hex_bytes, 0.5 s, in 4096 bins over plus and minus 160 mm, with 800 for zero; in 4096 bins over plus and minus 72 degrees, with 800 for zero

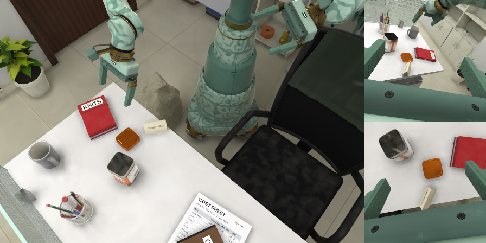R -223 669 494, -31 89 -34, -73 0 68, 110. L 218 534 587, -95 18 -24, -27 -18 95, 110. Camera 977, -2 87 50, 100 2 0

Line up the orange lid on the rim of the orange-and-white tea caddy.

7C47FE87A8008008000008078057F8800800800000
